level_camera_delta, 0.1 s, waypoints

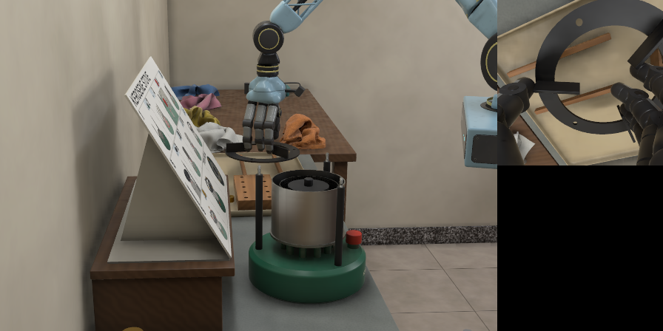R 51 469 1840, 0 100 1, -33 1 -94, 97, tips 0 -70 176, 30 69 178, 0 51 179, -30 69 178. Base. Camera 1369, 0 29 96, 100 0 0

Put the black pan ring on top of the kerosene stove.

R509461415499484499501t500505501i500492501m500507500r500492501 B500500500
